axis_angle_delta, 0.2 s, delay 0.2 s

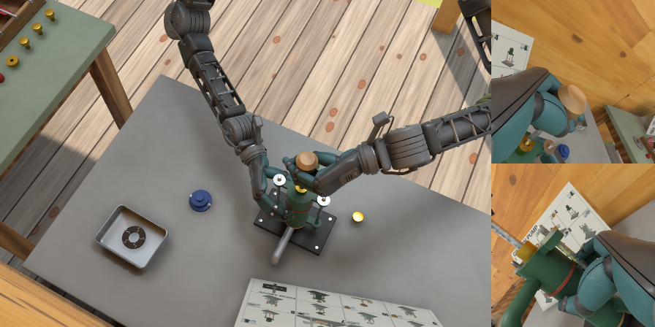R 564 79 133, 13 98 -13, 99 -13 2, 50, tips 15 15 124, 21 81 126, 4 81 125, -13 79 121. L 562 53 308, -15 -93 -33, -99 13 8, 0, tips 15 -49 120, 23 -47 123, 5 -38 118, -10 -43 56. Base. Camera 984 139 1174, -41 -17 -90, -34 94 -3

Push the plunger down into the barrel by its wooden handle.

right position: 0.0 0.0 0.1; rotation: 0.24 -0.97 0.07 0.2; gripper: 3.6; thumb: 0.4 4.9 -2.0; index: 0.0 -3.0 -0.7; middle: 0.0 -1.7 -0.4; ring: 0.0 -0.8 -0.1
left position: 0.1 0.0 -1.0; rotation: 0.38 -0.91 -0.14 0.5; thumb: 0.4 -2.6 -1.5; index: -0.7 2.2 -1.4; middle: -0.1 0.7 -0.5; ring: 0.0 0.0 0.0
base: 0.0 0.0 0.0
